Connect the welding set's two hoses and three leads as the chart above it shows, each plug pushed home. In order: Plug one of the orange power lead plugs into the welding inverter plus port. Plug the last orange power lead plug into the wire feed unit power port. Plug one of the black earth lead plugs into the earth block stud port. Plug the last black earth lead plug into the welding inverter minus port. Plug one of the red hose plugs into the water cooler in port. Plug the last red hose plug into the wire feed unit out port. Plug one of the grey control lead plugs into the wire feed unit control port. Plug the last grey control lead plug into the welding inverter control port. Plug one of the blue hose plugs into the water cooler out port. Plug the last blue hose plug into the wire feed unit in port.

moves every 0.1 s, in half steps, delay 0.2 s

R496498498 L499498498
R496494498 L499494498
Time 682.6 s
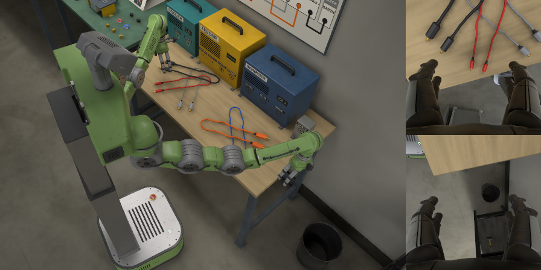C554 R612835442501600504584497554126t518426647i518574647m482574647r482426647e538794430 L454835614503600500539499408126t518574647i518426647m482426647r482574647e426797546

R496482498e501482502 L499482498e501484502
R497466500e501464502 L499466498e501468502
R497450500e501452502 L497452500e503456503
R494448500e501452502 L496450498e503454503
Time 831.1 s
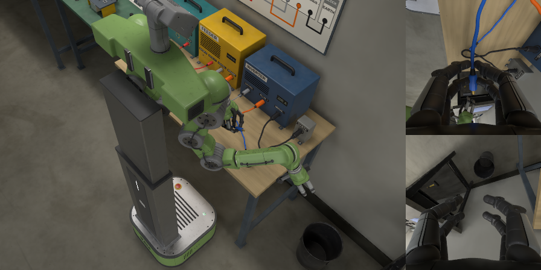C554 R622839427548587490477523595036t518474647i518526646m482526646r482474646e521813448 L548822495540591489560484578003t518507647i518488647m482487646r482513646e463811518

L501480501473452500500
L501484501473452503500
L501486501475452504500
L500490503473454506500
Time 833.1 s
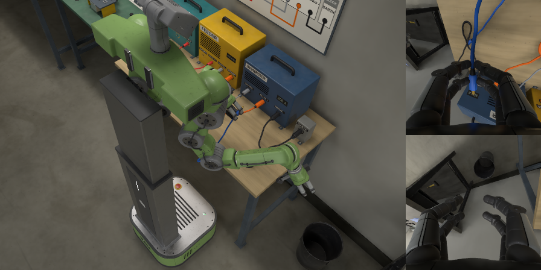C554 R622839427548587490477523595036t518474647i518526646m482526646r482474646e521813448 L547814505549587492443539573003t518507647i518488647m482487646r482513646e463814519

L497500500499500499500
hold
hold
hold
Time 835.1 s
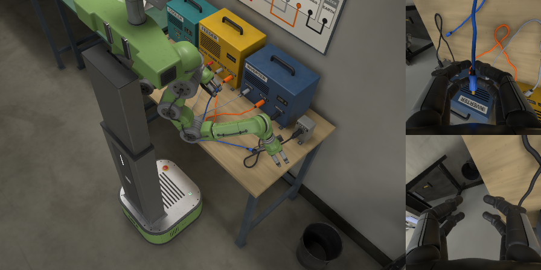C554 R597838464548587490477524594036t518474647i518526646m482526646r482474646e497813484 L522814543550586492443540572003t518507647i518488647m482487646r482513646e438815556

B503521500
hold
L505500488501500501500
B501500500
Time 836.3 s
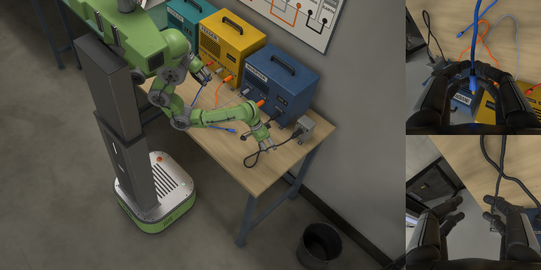C554 R587838480549587490477524594036t518474647i518526646m482526646r482474646e487813500 L512814558550586492443539572003t518507647i518488647m482487646r482513646e428815571

B501508500
B501509500
B502510500
B502510500
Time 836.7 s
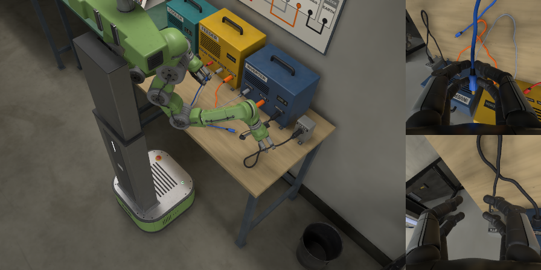C554 R586839482548587490477523594036t518474647i518526646m482526646r482474646e485813502 L511814560550586492443539572003t518507647i518488647m482487646r482513646e426815573

B502510500
B501511500
B502511500
B502511501
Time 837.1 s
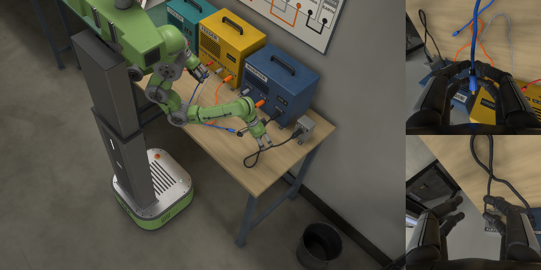C554 R583839485548587490477523594036t518474647i518526646m482526646r482474646e483813506 L508814563550586492443539572003t518507647i518488647m482487646r482513646e424815577

B502511501
B501512500
B502511500
B502511500
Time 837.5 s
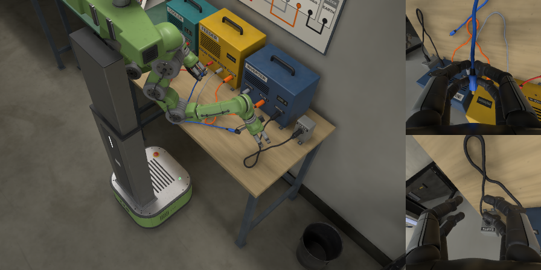C554 R581839489548587490477523594036t518474647i518526646m482526646r482474646e481813510 L506814567550586492443539572003t518507647i518488647m482487646r482513646e421815581

B502511500
B501511500
B501510500
B501510500
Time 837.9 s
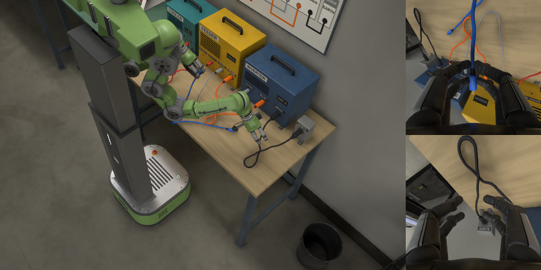C554 R578839493548587490477523594036t518474647i518526646m482526646r482474646e478813513 L503814571550586492443539572003t518507647i518488647m482487646r482513646e419815585

B502510500
B502509500
B501508500
B501507500
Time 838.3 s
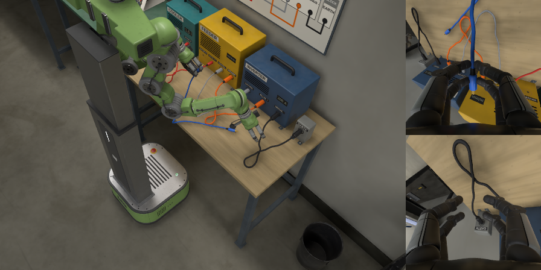C554 R576839497548587490477523594036t518474647i518526646m482526646r482474646e475813517 L501814574550586492443539572003t518507647i518488647m482487646r482513646e416815588

B501507501
B501506500
B501506500
B501505500
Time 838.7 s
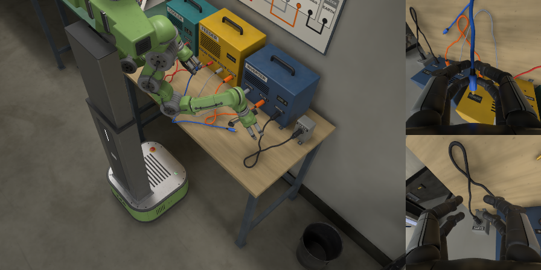C554 R574839499548587490477523594036t518474647i518526646m482526646r482474646e474813520 L499814577550586492443539572003t518507647i518488647m482487646r482513646e415815591

B501504500
B500503500
hold
hold
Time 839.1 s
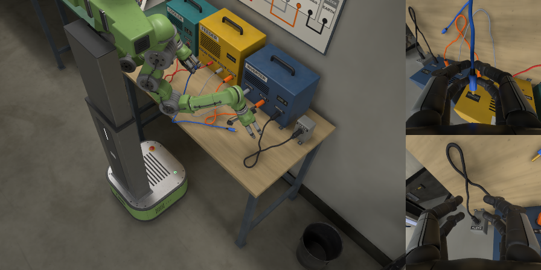C554 R573839501548587490477523594036t518474647i518526646m482526646r482474646e473813521 L498814579550586492443539572003t518507647i518488647m482487646r482513646e413815593

hold
hold
hold
hold
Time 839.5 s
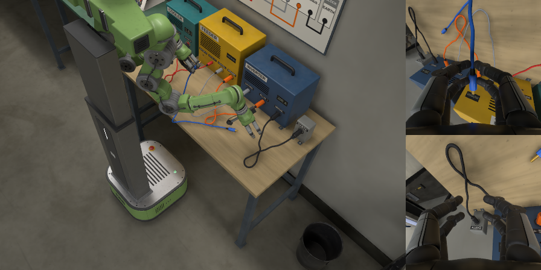C554 R572839502548587490477523594036t518474647i518526646m482526646r482474646e472813522 L497814579550586492443539572003t518507647i518488647m482487646r482513646e413815593

hold
hold
hold
hold
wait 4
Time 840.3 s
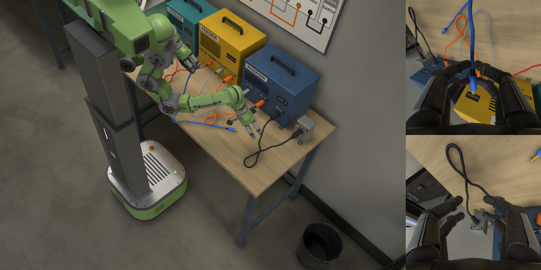C554 R572839501548587490477523594036t518474647i518526646m482526646r482474646e472813522 L497814579550586492443539572003t518507647i518488647m482487646r482513646e413815593

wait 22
R485504522507512510500t500502500i500499500m500499500r500501500
R475510545516524521500i500497500m500497500r500503500
R480514563521534530500t500509498i500488497m500488497r500512497
R486518571523540534500t500502500i500498500m500499500r500501500
R451520580520544537500t500499500m500501501r500499501
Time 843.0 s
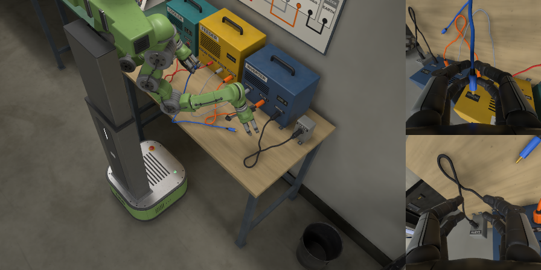C554 R569840507539592492486515598032t518476647i518524646m482524646r482476646e473813522 L497814579550586492443539572003t518507647i518488647m482487646r482513646e413815593

R407524583519544539500
R390532575514540535500
R402542559511534529500r500499500
R439550534506522520500
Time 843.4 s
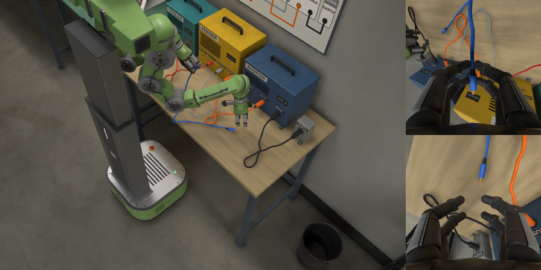C554 R557846523513599497514501599030t518477646i518523646m482523647r482477647e477810523 L498814579550587492443539572003t518507647i518488647m482487646r482513646e413815593

R475548512
R496530502
R500512500
hold
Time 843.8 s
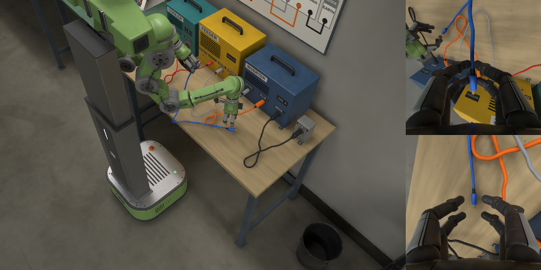C554 R546855530501600499527500596030t518477646i518523646m482523647r482477647e471812523 L497814579550586492443539572003t518507647i518488647m482487646r482513646e413815593

hold
hold
hold
hold
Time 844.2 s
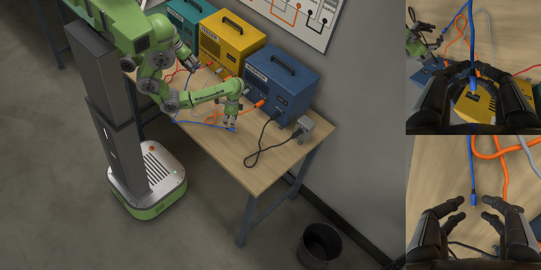C554 R546856530501600499527500596030t518477646i518523646m482523647r482477647e471813523 L497814579550586492443539572003t518507647i518488647m482487646r482513646e413815593

hold
hold
hold
hold
hold
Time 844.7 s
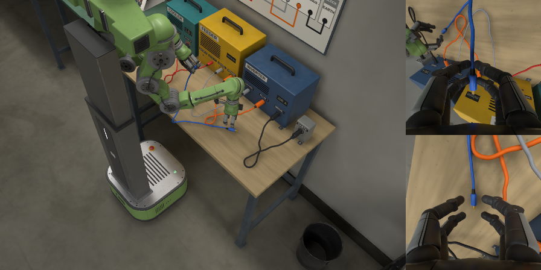C554 R546856530501600499527500596030t518477646i518523646m482523647r482477647e471813523 L497814579550586492443539572003t518507647i518488647m482487646r482513646e413815593

hold
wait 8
R490520502
R483546504
R480562504
